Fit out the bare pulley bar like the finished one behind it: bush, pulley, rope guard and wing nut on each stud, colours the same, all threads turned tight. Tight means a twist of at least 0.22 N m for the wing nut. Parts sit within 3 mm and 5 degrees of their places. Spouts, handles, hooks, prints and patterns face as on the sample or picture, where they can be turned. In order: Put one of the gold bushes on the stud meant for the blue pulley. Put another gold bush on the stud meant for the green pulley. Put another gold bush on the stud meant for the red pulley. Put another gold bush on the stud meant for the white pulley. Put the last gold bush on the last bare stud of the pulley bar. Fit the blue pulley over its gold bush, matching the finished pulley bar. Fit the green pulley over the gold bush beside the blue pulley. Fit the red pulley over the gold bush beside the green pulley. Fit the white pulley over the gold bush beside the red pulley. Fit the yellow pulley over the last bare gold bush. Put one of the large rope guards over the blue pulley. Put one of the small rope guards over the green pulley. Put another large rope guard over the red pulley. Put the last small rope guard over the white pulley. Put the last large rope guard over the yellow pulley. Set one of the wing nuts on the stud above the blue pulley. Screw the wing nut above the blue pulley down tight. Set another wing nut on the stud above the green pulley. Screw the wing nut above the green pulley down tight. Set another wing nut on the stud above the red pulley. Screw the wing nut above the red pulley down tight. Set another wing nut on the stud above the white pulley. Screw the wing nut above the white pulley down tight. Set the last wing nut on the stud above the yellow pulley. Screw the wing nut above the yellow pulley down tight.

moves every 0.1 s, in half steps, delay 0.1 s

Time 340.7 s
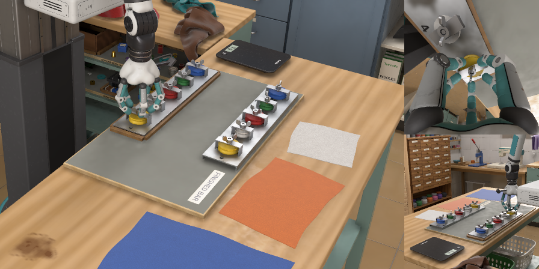C532 R471733652499600500465500406047t500469647i530490647m519525646r482525646l470490646e446578687

R498464502r499501500
R496444502
R490428505
R483418508
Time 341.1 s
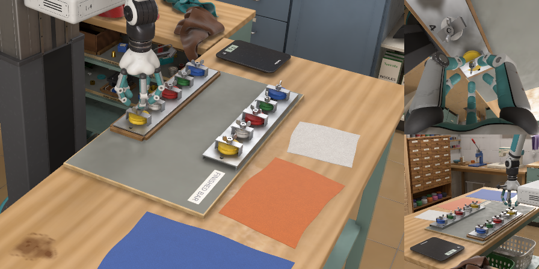C532 R470722653499600500465500406050t500467647i531490647m519527646r481527646l468490646e441572695

R473420513
R462432518
R460450518
R467468516
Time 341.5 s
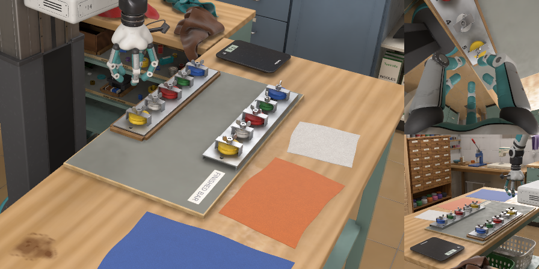C532 R463708656500600500465500406050t500467647i531490647m519527646r481527646l468490646e430564708

R479484510
R488494505
hold
hold
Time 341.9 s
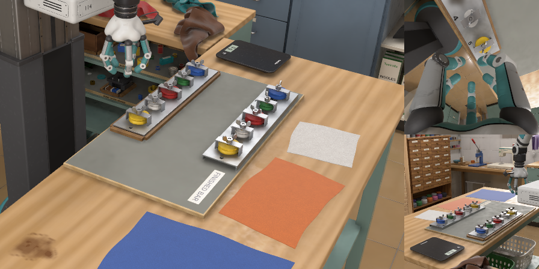C532 R461706658499600500465500406050t500467647i531490647m519527646r481527646l468490646e428563711

hold
hold
hold
hold
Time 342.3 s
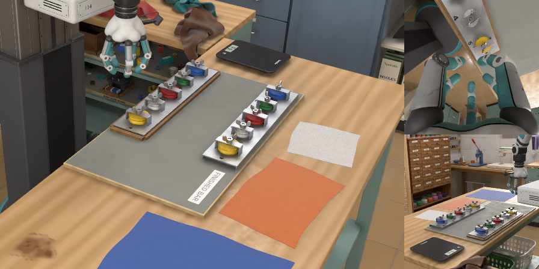C532 R461706658499600500465500406050t500467647i531490647m519527646r481527646l468490646e428563710

hold
hold
hold
hold
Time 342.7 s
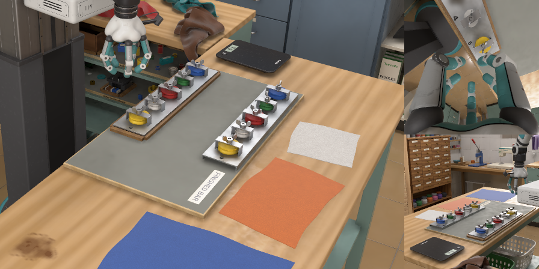C532 R461706658499600500465500406050t500467647i531490647m519527646r481527646l468490646e428563710

done
